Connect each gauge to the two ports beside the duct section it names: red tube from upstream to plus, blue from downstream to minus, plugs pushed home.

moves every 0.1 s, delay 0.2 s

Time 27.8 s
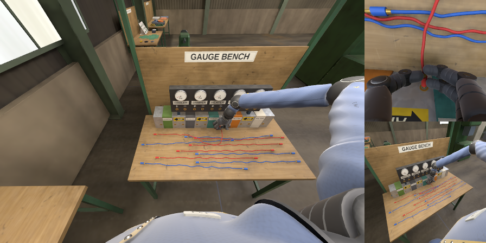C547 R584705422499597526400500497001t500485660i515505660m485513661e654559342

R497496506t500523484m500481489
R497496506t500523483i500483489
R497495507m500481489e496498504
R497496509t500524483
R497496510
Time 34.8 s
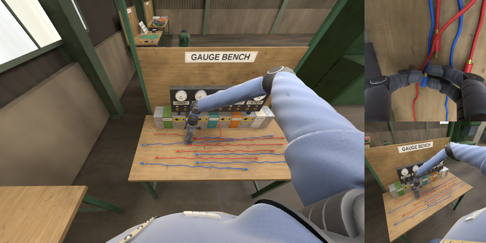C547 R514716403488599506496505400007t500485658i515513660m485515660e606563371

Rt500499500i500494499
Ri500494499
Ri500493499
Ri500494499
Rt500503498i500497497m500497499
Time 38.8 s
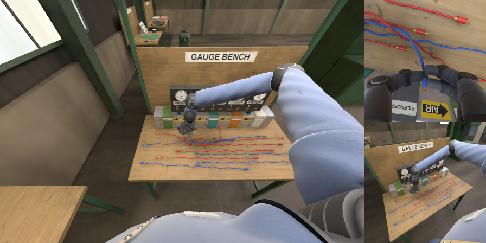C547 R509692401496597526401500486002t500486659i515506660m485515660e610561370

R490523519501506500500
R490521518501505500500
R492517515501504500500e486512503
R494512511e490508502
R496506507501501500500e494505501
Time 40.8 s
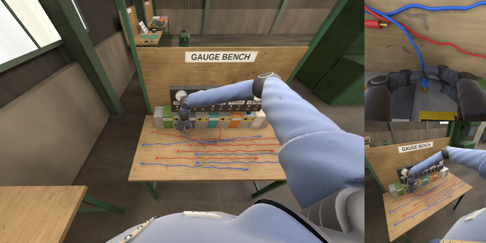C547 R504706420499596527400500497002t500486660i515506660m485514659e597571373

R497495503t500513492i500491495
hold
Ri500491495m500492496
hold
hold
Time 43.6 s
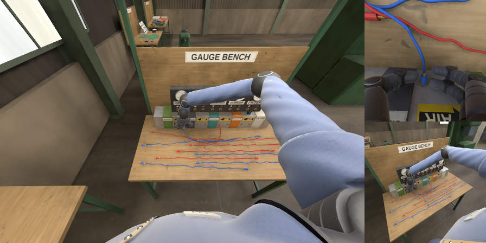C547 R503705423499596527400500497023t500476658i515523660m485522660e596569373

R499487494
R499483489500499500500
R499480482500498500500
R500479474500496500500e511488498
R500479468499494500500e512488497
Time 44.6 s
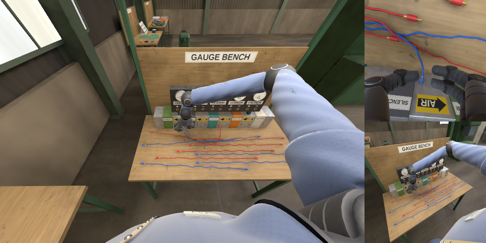C547 R505690404494596526402500479022t500477658i515522660m485522660e609559371

R512496493497473499500
R512496494497472498500
R512497493498473498500
R512497493498473498500e514490494
R512497493498473498500
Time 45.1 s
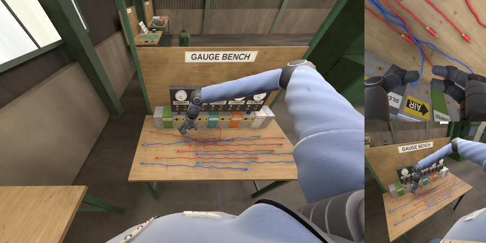C547 R511688400486598517421500439022t500477658i515522660m485522660e617555367

R511497494499473497500
R511498494499473497500
R512499494499474497500
R513501495499476497500e501493500
R513507497500481498500e500496501
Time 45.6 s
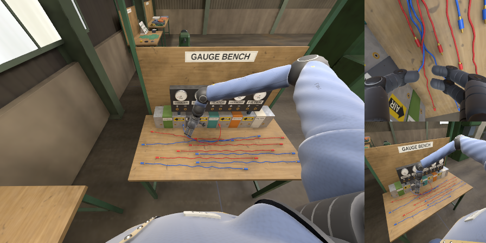C547 R518687396484599506466500406022t500477658i515522660m485522660e623549365

R513514498500485498500
R514521500500490498500
R514525501500494499500
R515527503500495500500
R515526503500496500500
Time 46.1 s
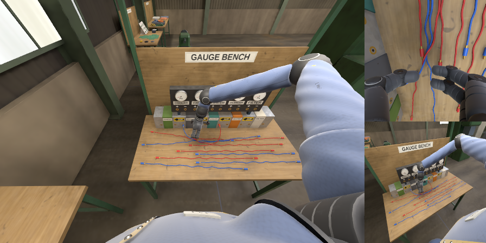C547 R525694396487599501494500400022t500477658i515522660m485522660e623549365

R513523502500497499500
R509518501501498499500e499510500
R506511500501498500500e500504500
R502505499e501504499
R501501499
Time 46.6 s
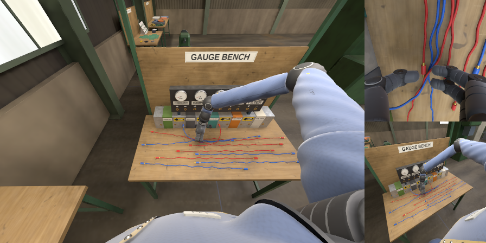C547 R532707397487599500501500400022t500477658i515522660m485522660e624556364

hold
hold
hold
R502499501500500498500
R506501503500499497500
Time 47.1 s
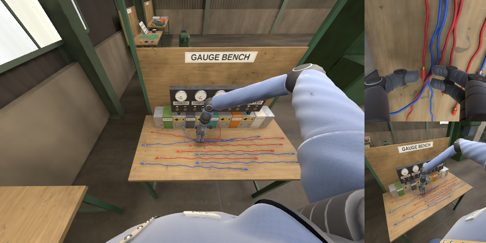C547 R534709397487599500502500400022t500477658i515522660m485522660e624557363

R510505506500499495500e497509501
R513508507501498494500e498515500
R510511505e497517500
R504513503500500498500
R501511500500500499500
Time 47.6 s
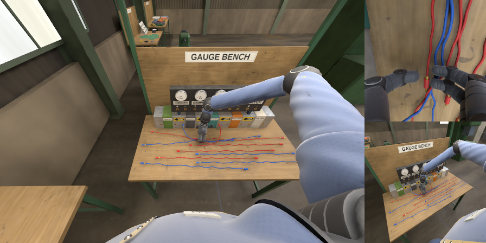C547 R539712400494600500504500400022t500477658i515522660m485522660e623559364

R499507499
Rt500505500i500501501m500496500
Rm500495500
Rt500505500i500502502
Rt500503500i500502502m500495500
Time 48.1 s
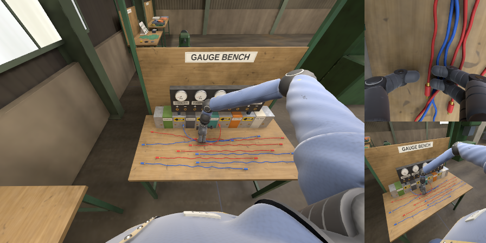C547 R540716401495600499505499400020t500479658i515522658m485520660e621563365

Rt500503500i500502502m500495500
Ri500502502m500495500
Rt500503500m500495500
Rt500503500i500502502m500495500
Rt500503500m500500499
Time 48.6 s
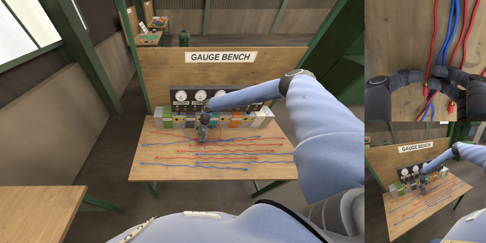C547 R539716401495600499505499400012t500484658i515523658m485514660e621563365

Rt500503500m500501499
Rt500503500
Rt500503500i500503502
Rt500503500
Rt500503500
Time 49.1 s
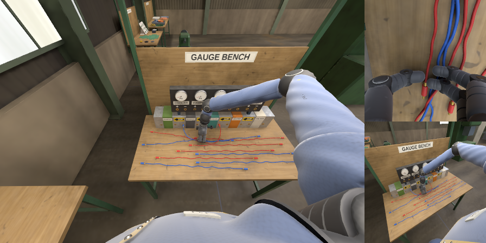C547 R539716401495600499505499400007t500489658i515523657m485514660e621563365

R500502498t500503500i500503503
Rt500503500
Rt500503500
Rt500503500
Rt500503500
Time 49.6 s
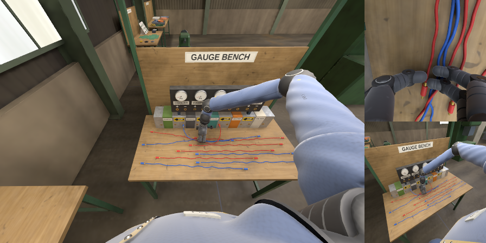C547 R539716401495600499505499400004t500492658i515523657m485514660e621563365

Rt500500498i500501502m500498499
Rt500503497i500498501m500495498
Rt500505496i500496501m500493498
Rm500494498
R500500499
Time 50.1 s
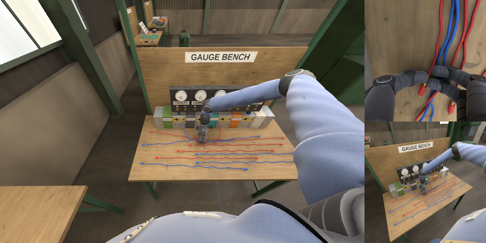C547 R539716401495600499504499400001t500494657i515523657m485513659e621563365

R501498500
R504496501
R508495503i500497500
R512494505m500494497
R515495507t500505496
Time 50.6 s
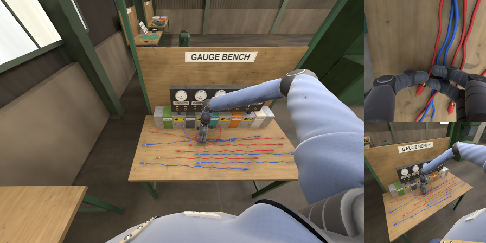C547 R541715402495600499504500400000t500495658i515521659m485513660e622563364

R514498507
R511501505
R506502503t500505497
R502502501
Rt500500498m500497498
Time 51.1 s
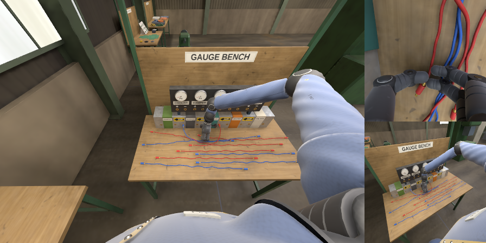C547 R548715405495600500505500400000t500495657i515520659m485513660e626562362

R499500498t500490501i500500501m500504500
R499499498t500483501i500501501m500508500
Rt500483501i500502502m500509501
Rt500490501
Rt500496500
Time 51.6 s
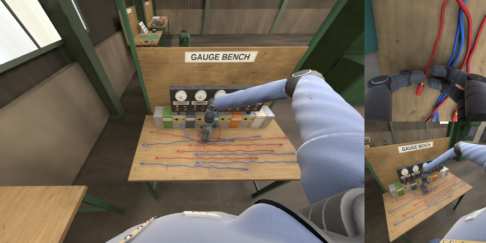C547 R548716405495600500505500400013t500484658i515520659m485517660e626563362

hold
hold
R499497499
R499495499
R499490498
R497486498e500492501
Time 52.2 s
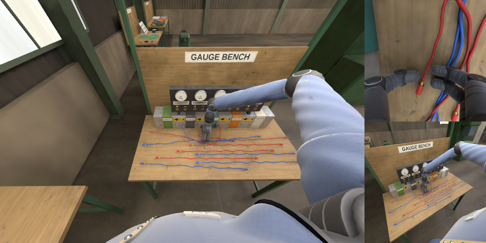C547 R548716405495600500505500400022t500477658i515521660m485521660e626562362

R491485497500500503500
R486487496500500505500
R487491495500500504500
R490493496500500503500
hold
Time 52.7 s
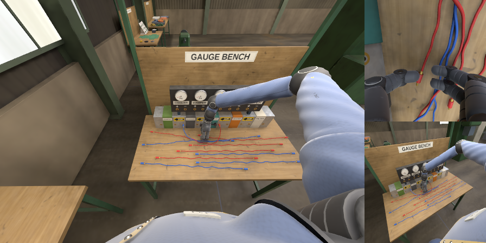C547 R544709404490600500504500400022t500477658i515521660m485521660e628559361

hold
hold
R499500500500503500500
R499501501500506499500
R499502502499510498500
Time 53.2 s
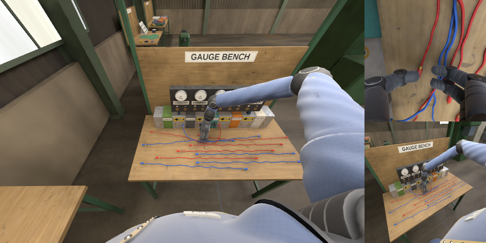C547 R542709404488599500503500400022t500477658i515521660m485521660e629559360

R499503504499514497500
R499505505500515496500
R499506504500512497500
R499508501500507498500
R500510499500503499500t500504500i500497500m500497500e493507503
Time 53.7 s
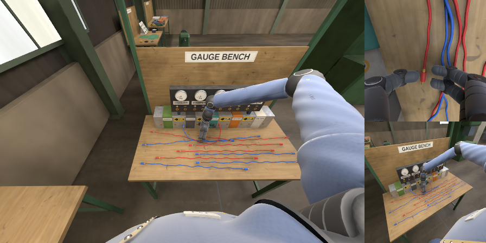C547 R542711406493600501482500402022t500477658i515521660m485522660e626562362

R500509499t500504499i500497499m500498499
R499505499t500503500i500497500m500497500
R499502499t500503499i500497499m500498499
Rt500500501i500499500m500499500
Rt500502499i500497499m500497499
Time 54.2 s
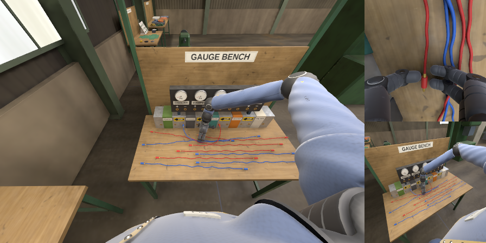C547 R542716406494600501478499403016t500480658i515519660m485519660e624565363

Rt500505497i500495498m500495498
Rt500508496i500493497m500493497
Rt500503501i500496501m500496501
Rt500496503i500497502m500502502
Rt500496502i500497502
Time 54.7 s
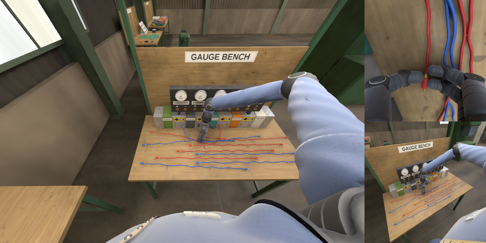C547 R542716406494600501478500402006t500485656i515513658m485515658e624565363

Ri500496501
Ri500495500
Ri500495500
Ri500495500
Ri500495500
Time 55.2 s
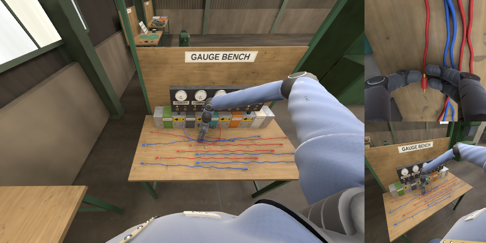C547 R542716406494600501478500402009t500481659i515508660m485517660e624565363

Rt500505498i500498498m500497498
Rt500510496i500496497m500493497
R499498499
R499495498t500505498i500498499m500496499
R499491498i500497499
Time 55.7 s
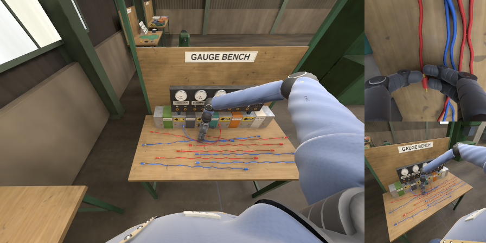C547 R542716406494600501478500402003t500484658i515505659m485515659e624565363

R499487497t500505498m500495499
R499484497i500496498m500495498
R500484497t500506497
R500486496i500495498m500494498
R499491497
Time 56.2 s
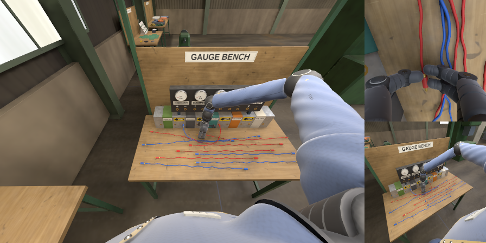C547 R542711406494600501478500402003t500485658i515505660m485515660e625563362

Ri500495497m500494497
Rt500507496i500495497m500493497
hold
hold
R500497498
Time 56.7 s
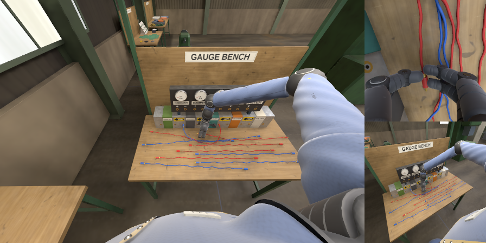C547 R542708405494600501478500403003t500485659i515505660m485515660e627561362

R500494496500501500500
R499490493500502500500
R499486491500504500500
R499483490500508501500e511493494
R499482490501512502500e514494492
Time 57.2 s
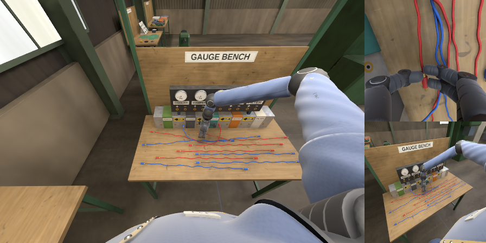C547 R542706403494600501476499403003t500485659i515505660m485515660e628560361

R499483491501516503500e516498490
R499484492501520503500e515501490
R500485494501523503500t500508496i500494497e516502489
R500488495502525504500t500509495i500493496m500492496e515503489
R500488496503525503500t500510495
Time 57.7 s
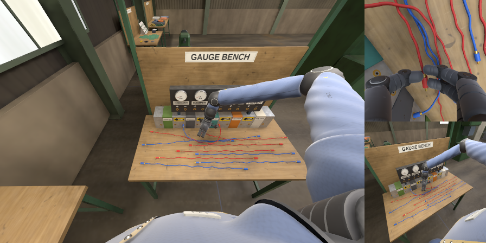C547 R542697399491599505449500414003t500485659i515505660m485515660e635557357

R499488496503525503500t500511494i500492495m500490495
R499488496503525503500t500512494i500491495
R499489495503525503500
R498489496504525502500
R498490498504524501500m500489495e501501500
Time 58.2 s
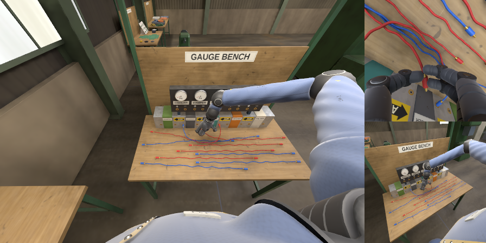C547 R543691398490598515415499447001t500486659i515504660m485515661e642558352

R497496501503521501500e494501504
R495502505503517501500
R494510510502513500500
R493515514501510500500
R492520517501507500500
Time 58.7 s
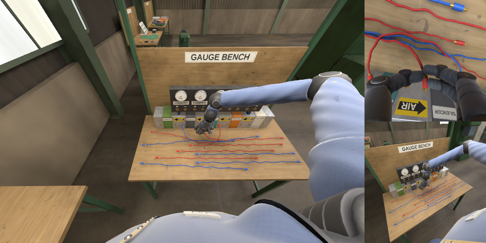C547 R542690400495597525401499483001t500486659i515504660m485515661e641560353

R491522518502505500500
R492522518502504500500
R492520517501504500500e484514508
R493516513501503500500e486510507
R494512510501502500500
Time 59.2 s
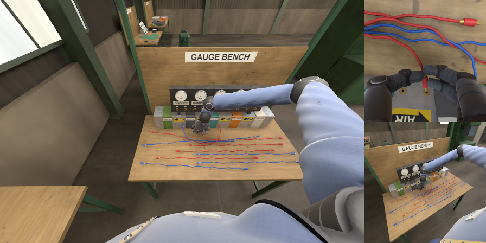C547 R537704411499597526400500496001t500486659i515504660m485515661e630569359

R497506506501502500500
R498503502
hold
R499499499
hold
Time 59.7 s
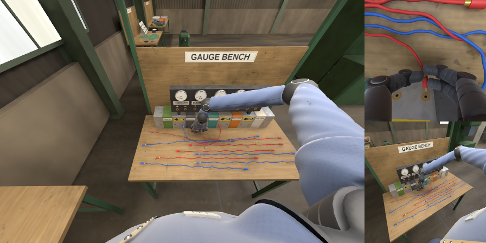C547 R536708414499596527400500499001t500486659i515504660m485515661e627571360

hold
R499498503
R499498507
R500498509501499500500
R500497508
R500497507
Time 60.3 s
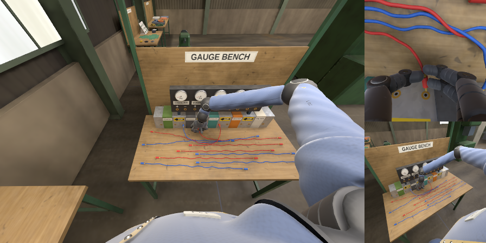C547 R536708417499596527400500498001t500486659i515504660m485515661e626571360

R499498506
R498498504
R497496503
R497495503
R496494502
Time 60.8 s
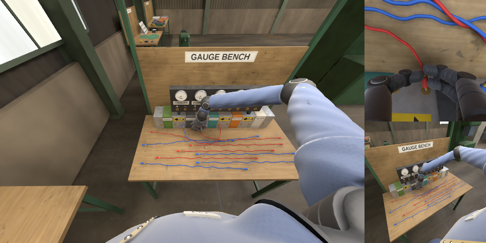C547 R536707420499596528400500498001t500486659i515504660m485515661e625571361

R496493503t500512493
R496494503i500490494
R496495503
hold
Rm500490494
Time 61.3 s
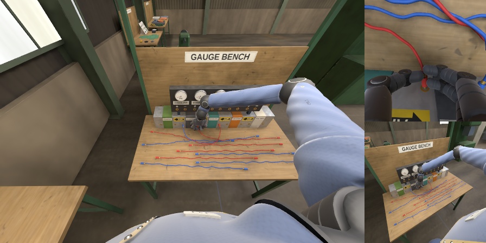C547 R535706421499596527400500498001t500485659i515504660m485514661e624571362

Rt500513492
hold
Rt500515490i500488493m500488493
R497496502t500521485i500483489m500483490
R497496504t500522484i500482488m500482489
R496496506t500523484
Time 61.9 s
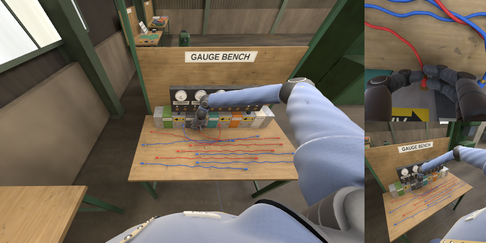C547 R535706421499596527400500498001t500485660i515504661m485513661e624571362

R496495507e496496503
R496495508m500482489
R497495510501499500500
R497496510
R497496509
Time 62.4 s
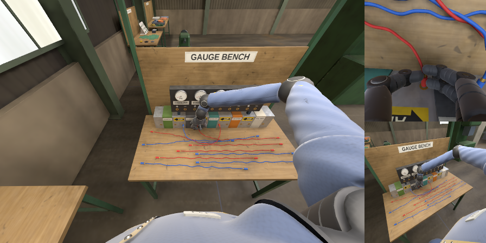C547 R534706423499596527400500498000t500485660i515503660m485513661e623570363

hold
hold
R498496506
R498497504
R499498501t500516488i500491492m500488492
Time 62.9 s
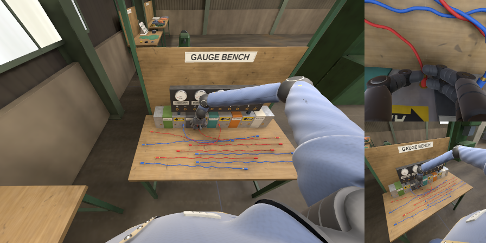C547 R534706424499596527400500497000t500485660i515503660m485513661e622570364

R499498499t500503496i500506497m500500497
Rt500492500i500517500m500508499
Rt500491501i500517501m500509500
R498497498t500490501i500516502m500509501
R499497497t500495500i500507501m500504501
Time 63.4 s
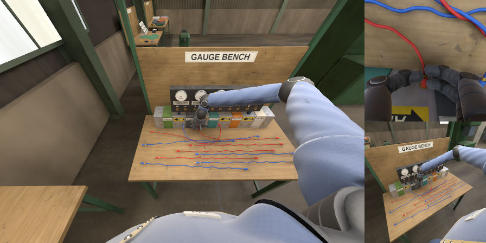C547 R535706423499596528400500498005t500484658i515510658m485514659e624570362

R500495498t500499499i500501500
R500494498t500501499
R499491497
R499488494t500501500
R500483488500499500500
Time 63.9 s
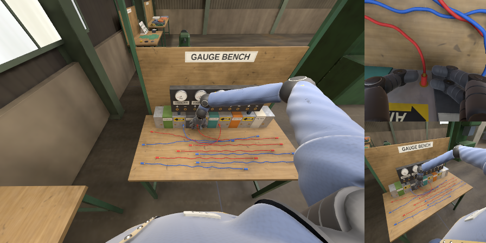C547 R535704423499596528400500497024t500476659i515522660m485522660e624569362

R500480481499498500500
R498478473499496499500e510488496
R494479467499494499500e510489496
R486481467499491499500e506492498
R476485470498486500500e498493502
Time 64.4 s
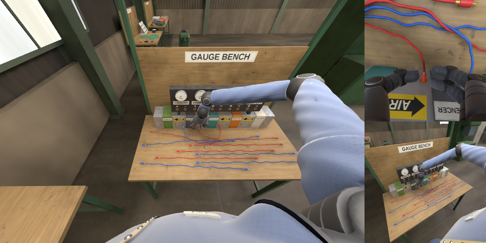C547 R534696415498596528400500494022t500477659i515522660m485522660e629565360

R462489476498481499500e485494510
R452494482497478499500e474499515
R444495487497475499500e466500518
R442496489498474499500e460499519
R441496489498473498500
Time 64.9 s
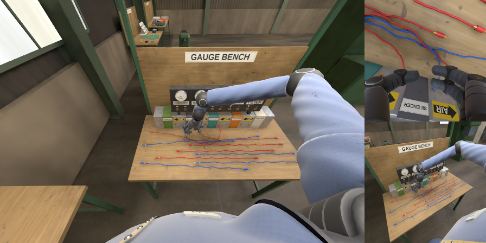C547 R519689401492597523406500465022t500477659i515522660m485522660e623561364

R441496489498473498500
R440495489498473498500e453499517
R441496489498474498500e450496516
R440496489498474498500e445494515
R440497489499473498500e444497512
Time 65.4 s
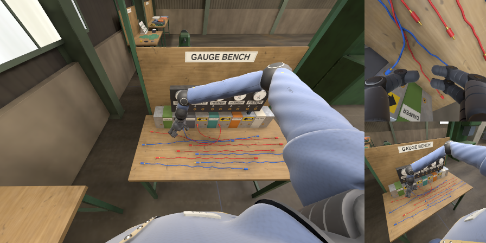C547 R485688394485598512439501421022t500477659i515522660m485522660e592559376

R441496489499474498500e444497509
R444498489499476498500e441496507
R450503490500480498500
R456508491500483499500
R464513493500488499500
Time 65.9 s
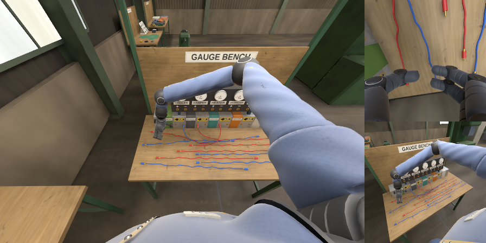C547 R457687389486599503478500402022t500477659i515522660m485522660e567556380

R470520494501493499500
R474522494501496500500
R475522494500497500500
R476522494500497500500
R477522495501497500500e472514494
